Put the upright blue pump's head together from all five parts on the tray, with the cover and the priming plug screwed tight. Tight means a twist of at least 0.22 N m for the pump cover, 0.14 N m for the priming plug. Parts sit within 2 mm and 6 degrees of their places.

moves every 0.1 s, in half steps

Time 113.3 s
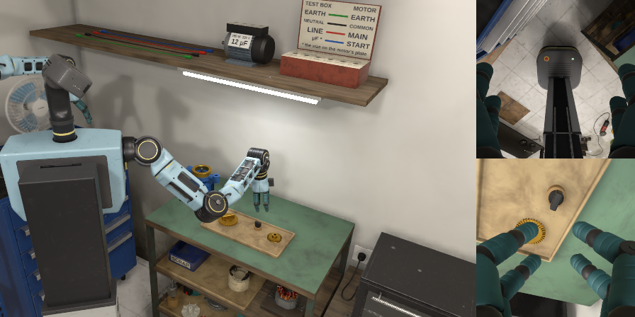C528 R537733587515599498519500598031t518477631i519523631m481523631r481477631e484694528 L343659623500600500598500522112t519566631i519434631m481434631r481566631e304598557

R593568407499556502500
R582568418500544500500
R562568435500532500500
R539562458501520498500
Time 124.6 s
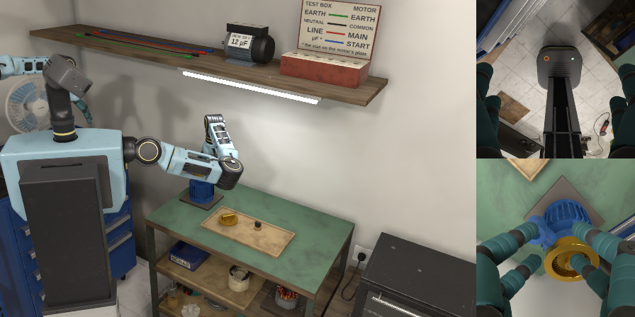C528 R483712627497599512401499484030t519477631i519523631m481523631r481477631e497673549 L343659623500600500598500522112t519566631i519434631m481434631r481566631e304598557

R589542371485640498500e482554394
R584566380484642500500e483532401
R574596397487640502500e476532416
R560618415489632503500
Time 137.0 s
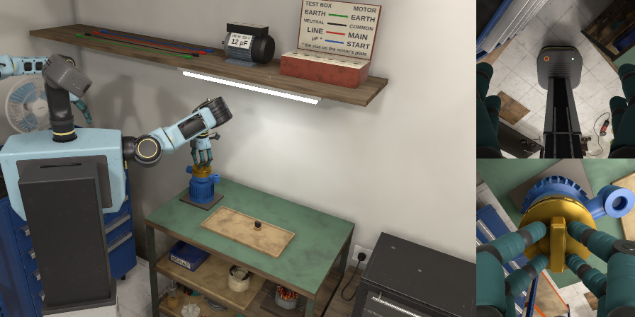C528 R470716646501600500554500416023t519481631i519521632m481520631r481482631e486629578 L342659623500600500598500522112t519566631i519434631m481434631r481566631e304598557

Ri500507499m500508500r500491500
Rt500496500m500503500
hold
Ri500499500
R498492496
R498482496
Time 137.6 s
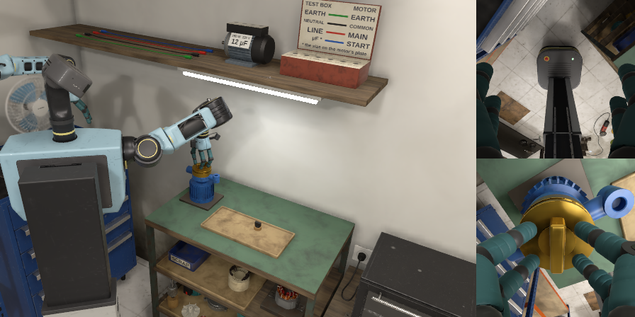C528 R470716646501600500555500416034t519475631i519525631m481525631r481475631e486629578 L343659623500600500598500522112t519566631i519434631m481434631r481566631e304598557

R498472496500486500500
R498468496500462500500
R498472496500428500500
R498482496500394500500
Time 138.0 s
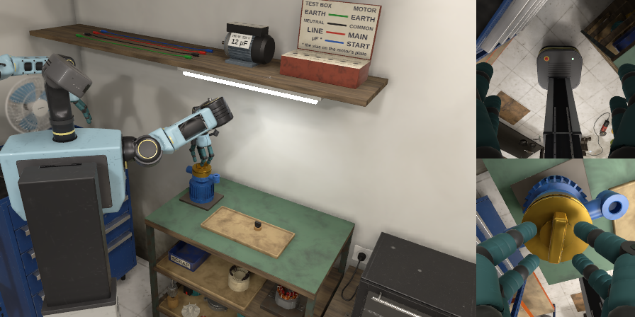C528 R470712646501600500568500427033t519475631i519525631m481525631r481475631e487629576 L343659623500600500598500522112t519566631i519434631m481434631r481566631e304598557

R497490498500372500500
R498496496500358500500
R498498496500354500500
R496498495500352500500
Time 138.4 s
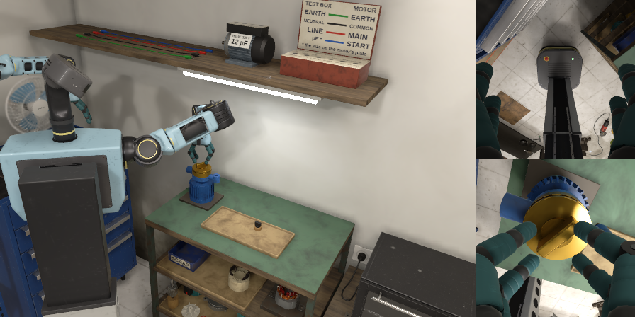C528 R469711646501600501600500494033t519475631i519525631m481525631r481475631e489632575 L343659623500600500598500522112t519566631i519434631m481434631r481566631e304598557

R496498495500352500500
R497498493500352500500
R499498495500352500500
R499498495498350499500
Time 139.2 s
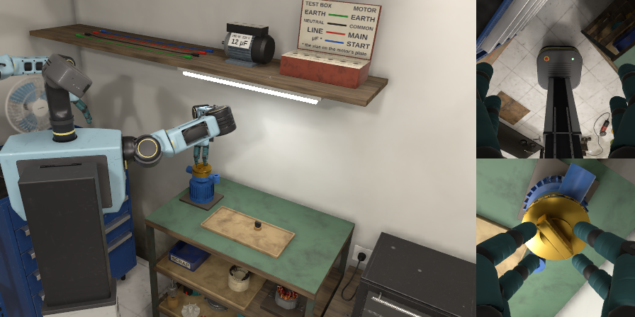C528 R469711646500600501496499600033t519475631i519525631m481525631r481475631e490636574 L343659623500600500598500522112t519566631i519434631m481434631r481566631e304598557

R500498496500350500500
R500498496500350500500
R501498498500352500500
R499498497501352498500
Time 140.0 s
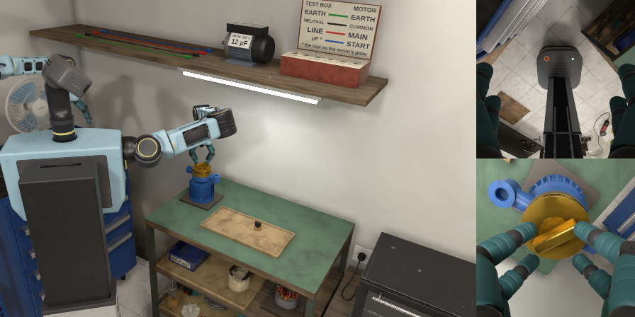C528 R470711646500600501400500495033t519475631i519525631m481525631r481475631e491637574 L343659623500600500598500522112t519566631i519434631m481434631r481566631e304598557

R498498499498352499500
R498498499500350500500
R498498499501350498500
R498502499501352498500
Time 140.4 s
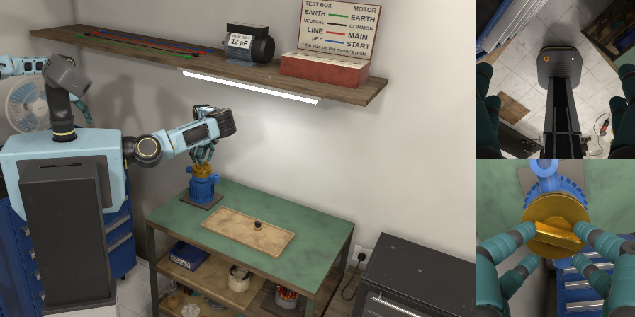C528 R470711646500600500445500416033t519475631i519525631m481525631r481475631e491638574 L343659623500600500598500522112t519566631i519434631m481434631r481566631e304598557

R499512497500362500500e500512504
R499528497500382500500
R499534497500414500500
hold
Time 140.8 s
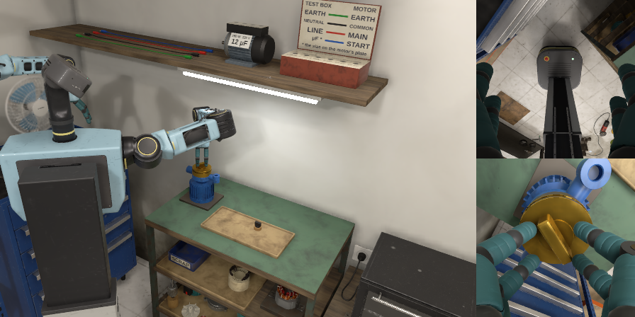C528 R470714646500600500511500401033t519475631i519525631m481525631r481475631e491639575 L342659623500600500598500522112t519566631i519434631m481434631r481566631e304598557

R498514499
hold
hold
hold
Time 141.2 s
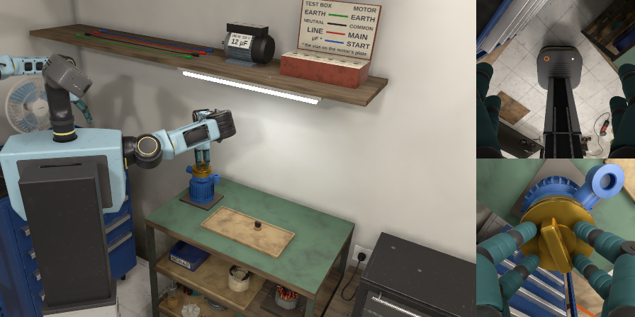C528 R470716646501600500520500402033t519475631i519525631m481525631r481475631e491640575 L343659623500600500598500522112t519566631i519434631m481434631r481566631e304598557

hold
hold
Rt500504500i500496500m500495500r500505500
R499498497500506500500
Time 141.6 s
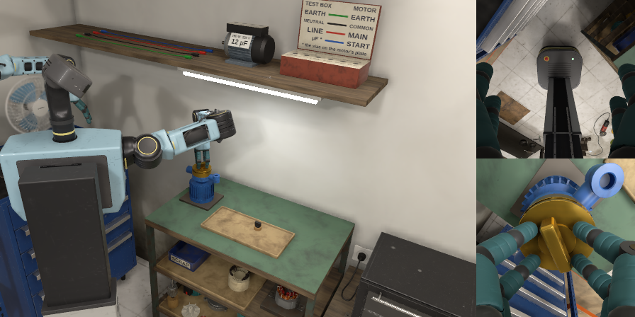C528 R470716646500600500520500402030t519477631i519523631m481523631r481477631e491640575 L343659623500600500598500522112t519566631i519434631m481434631r481566631e304598557

R498498496500528500500t500504500i500496500m500495500
R498498496500556500500t500504500i500496500m500501500r500505500
R498498496500590500500t500499500i500496500
R499498497502620501500i500496500r500505500
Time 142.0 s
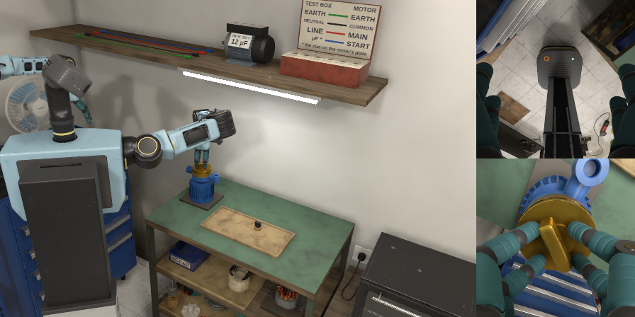C528 R470716646500600500486500401024t519478631i519518631m481524631r481482631e490639575 L343659623500600500598500522112t519566631i519434631m481434631r481566631e304598557

R500498496503638499500t500499500i500496500r500505500
R499498495501644498500i500496500r500505500
R499498495500648500500i500496500r500505500
R499498495500648500500i500496500r500505500
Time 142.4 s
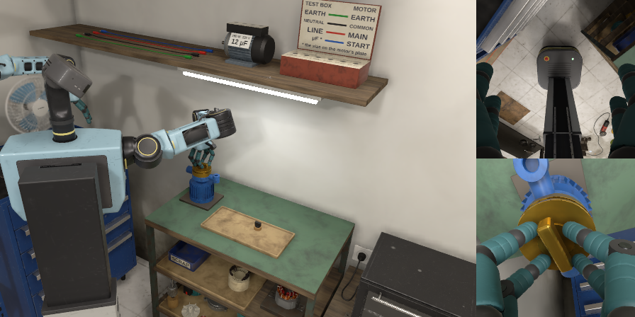C528 R470716646501600500426501433021t519477631i519514631m481525631r481487631e490638575 L343659623500600500598500522112t519566631i519434631m481434631r481566631e304598557

R499498495500648500500i500496500r500500501
R497500493500648500500t500504499i500495498m500493498r500506498
R497500493502648501500t500512496i500483492m500480493r500518491
R497500493502650501500t500520492i500473484m500470487r500528483e499500502
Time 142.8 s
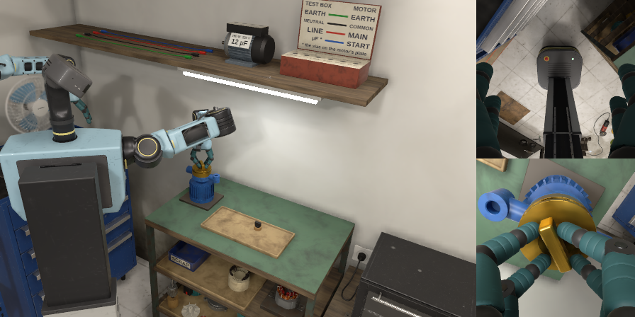C528 R470716646501600501402501521011t519480630i519508629m481522630r481488631e490637575 L343659623500600500598500522112t519566631i519434631m481434631r481566631e304598557

R496500495502650501500t500520492i500475485m500469486r500531481
R493498496501648503500t500517493r500531481
R495498497501648503500m500474487r500523486
R495498497502648501500
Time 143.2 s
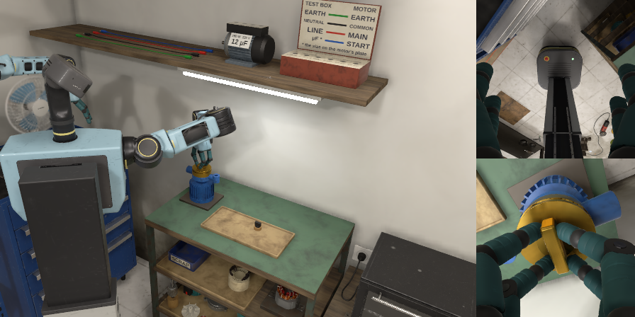C528 R470716646500600501450499587009t519482629i519507628m481518630r481493629e490637575 L343659623500600500598500522112t519566631i519434631m481434631r481566631e304598557

R495498497500648500500
R495498497500648500500
R495498497502650501500
R497498498502650501500
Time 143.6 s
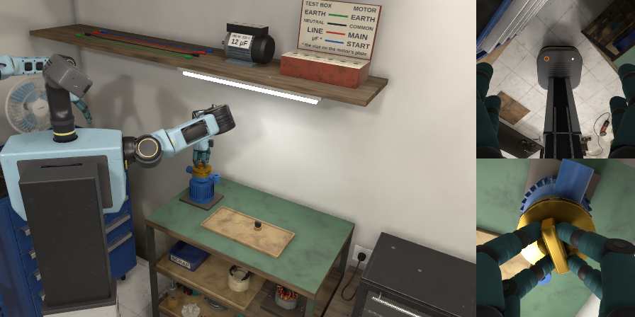C528 R470717646501600501531499595009t519482629i519507628m481518630r481493629e489635576 L343659623500600500598500522112t519566631i519434631m481434631r481566631e304598557

R497498498502648501500
R497498498502648501500
R497498498500648500500
R497498498500648500500
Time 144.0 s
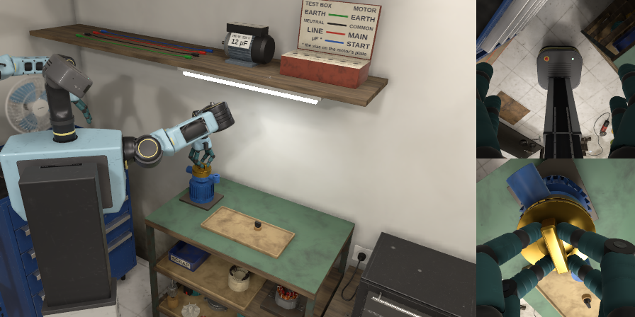C528 R470717646500600500591500541009t519482629i519507628m481518630r481493629e488633577 L343659623500600500598500522112t519566631i519434631m481434631r481566631e304598557

R497498498500648500500
R498498499503648499500
R498498499503650499500
R498498499503646499500
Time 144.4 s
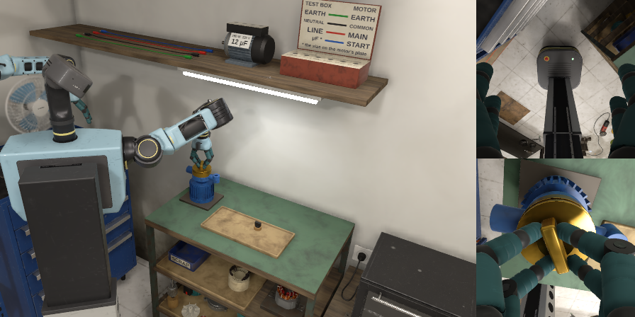C528 R470717646501600500591500460009t519482629i519507628m481518630r481493629e486630578 L343659623500600500598500522112t519566631i519434631m481434631r481566631e304598557

R498496499502628501500
R498496499500604500500
R497496498500566500500
Ri500476485r500522487
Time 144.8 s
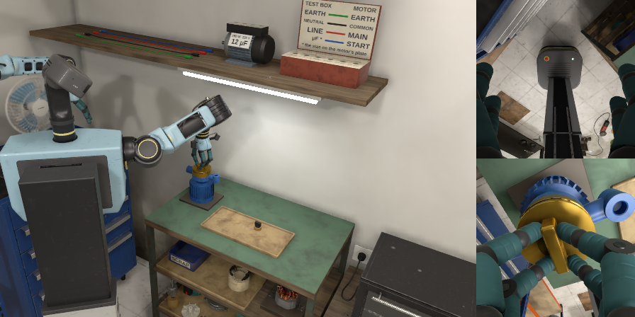C528 R470717646500600500557500418009t519482629i519507628m481518630r481493629e485628579 L343659623500600500598500522112t519566631i519434631m481434631r481566631e304598557

hold
R497496498503504499500
hold
hold
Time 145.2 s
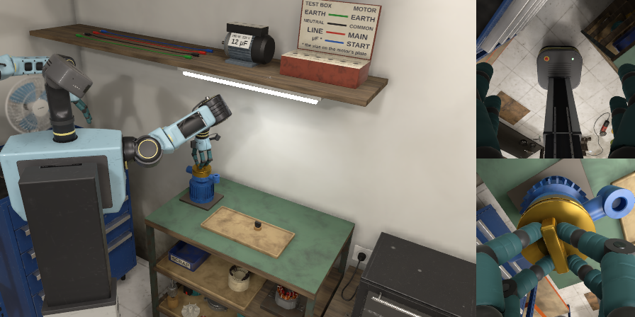C528 R470717646501600500554500416009t519482629i519507628m481518630r481493629e485628578 L343659623500600500598500522112t519566631i519434631m481434631r481566631e304598557

R497496498500500500500
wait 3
Rt500508497i500487493m500486494r500512494
Rt500501500i500501500m500500499r500501500
Rt500498500i500502500m500502500r500498500
Rt500496500i500503500m500503500r500496500
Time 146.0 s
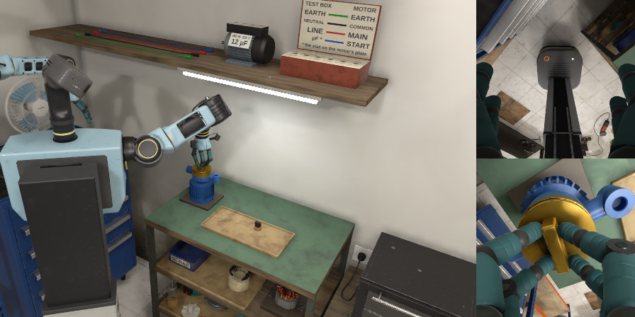C528 R470717646500600500554500416012t519481630i519509629m481520630r481492629e485628579 L343659623500600500598500522112t519566631i519434631m481434631r481566631e304598557

Rt500493501i500512501m500505501r500486501
Ri500515501m500507501r500485501
Rt500498501i500512501m500505501r500488501
R499498497t500500501i500506501m500500501r500493501
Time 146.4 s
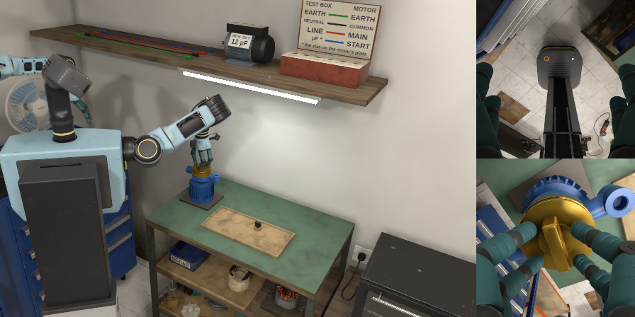C528 R469716646500600500554500416032t519475631i519523630m481527631r481478630e485628579 L342659623500600500598500522112t519566631i519434631m481434631r481566631e304598557

R499492497
R499482497
R498472496500486500500t500499500
R498468496500462500500
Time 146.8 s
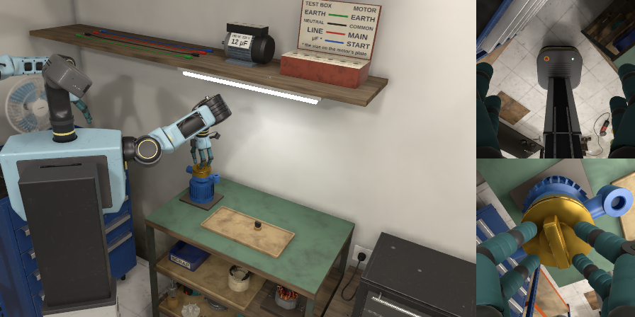C528 R470714646500600500556500417034t519475631i519525631m481525631r481475631e485627578 L343659623500600500598500522112t519566631i519434631m481434631r481566631e304598557

R498472496500428500500
R498482496500396500500
R498492496500372500500
R498496496500360500500
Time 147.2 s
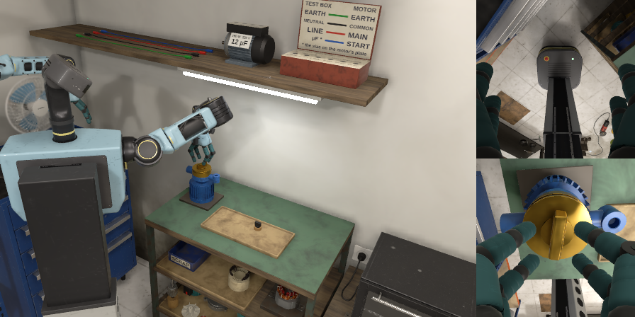C528 R469711646500600500584500446035t519474631i519525631m481525631r481475631e487629576 L343659623500600500598500522112t519566631i519434631m481434631r481566631e304598557

R498498496501356498500
R496498495500354500500
R497498493500354500500
R499498495500354500500
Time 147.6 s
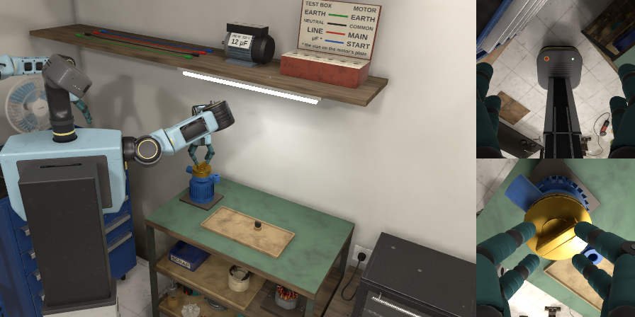C528 R469711646500600501594500533035t519474631i519525631m481525631r481475631e488632575 L343659623500600500598500522112t519566631i519434631m481434631r481566631e304598557

R499498495500354500500
R499498495500352500500
R499498495500352500500
R499498495500352500500
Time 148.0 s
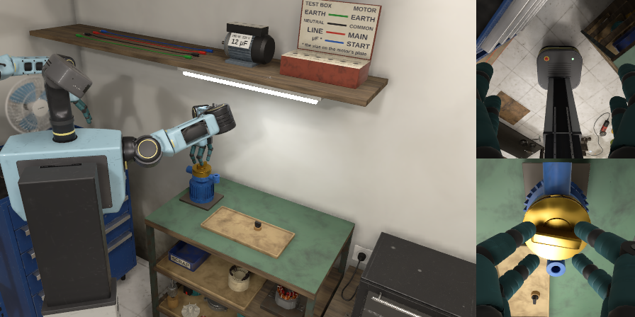C528 R469711646500600501539499592035t519474631i519525631m481525631r481475631e490634574 L343659623500600500598500522112t519566631i519434631m481434631r481566631e304598557

R500498496500354500500
R500498496501354498500
R500500496501354498500
R500502496498354499500
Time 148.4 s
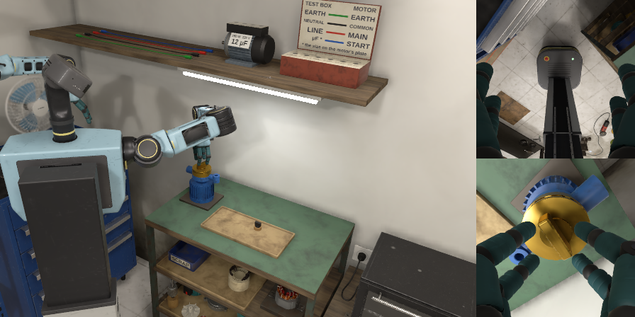C528 R469711646500600501459499591035t519474631i519525631m481525631r481475631e491636574 L343659623500600500598500522112t519566631i519434631m481434631r481566631e304598557

R500514496498364499500
R501530498498384499500
R499534497500416500500
R499522497500450500500
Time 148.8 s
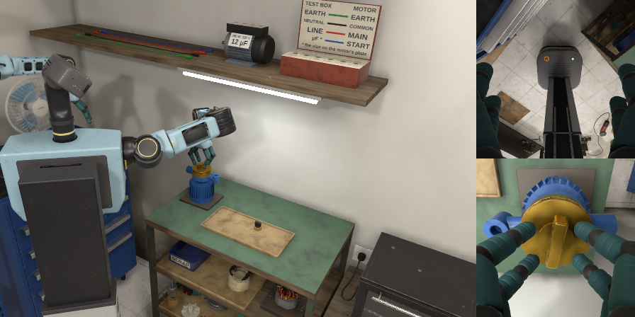C528 R470715646500600500411500545035t519474631i519525631m481525631r481475631e490637575 L343659623500600500598500522112t519566631i519434631m481434631r481566631e304598557

R499510497
hold
hold
hold
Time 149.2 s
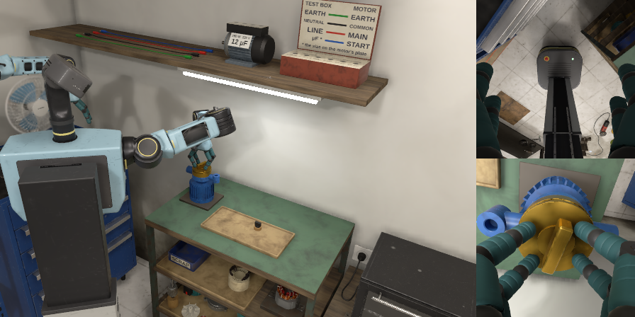C528 R470717646500600500407500535035t519474631i519525631m481525631r481475631e490637575 L343659623500600500598500522112t519566631i519434631m481434631r481566631e304598557

R498498496501504498500t500505500i500496500m500494500r500505500
hold
R498498496500506500500t500505500i500495500m500494500r500505500
R499498497500506500500t500505500i500495500m500494500r500505500
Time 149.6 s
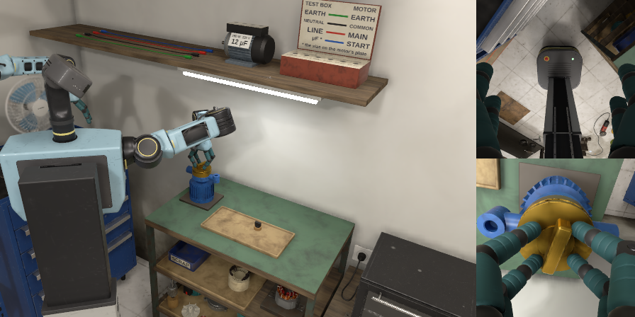C528 R470717646500600500407500538026t519480631i519522631m481519631r481479631e490637575 L343659623500600500598500522112t519566631i519434631m481434631r481566631e304598557

R499498497500506500500t500505500i500501500m500494500r500501500
R499498497502506501500t500505500i500501500m500494500r500499500
R498498496502506501500t500505500m500494500r500499500
R498498496500506500500t500505500m500499500
